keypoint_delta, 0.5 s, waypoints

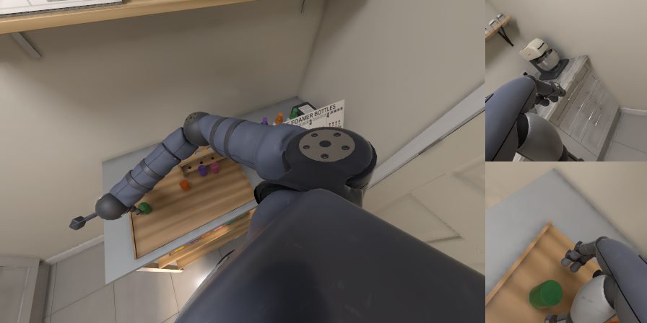R -413 617 229, 0 100 -1, -54 1 84, 67, tips 15 6 124, 24 88 126, 6 88 125, -10 41 66, -21 39 59. L -553 315 -188, -33 94 10, 90 34 -26, 96, tips 15 12 123, 21 -106 124, 4 -106 125, -13 -107 122, -28 -104 102. Base. Head -54 55. Camera 706, 0 82 57, 100 0 0

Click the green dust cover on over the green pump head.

R502528502484500524516500476t500516500i500485500m500484500r500500500l499500499 L500500501500501498500501499 B500500500 E500500
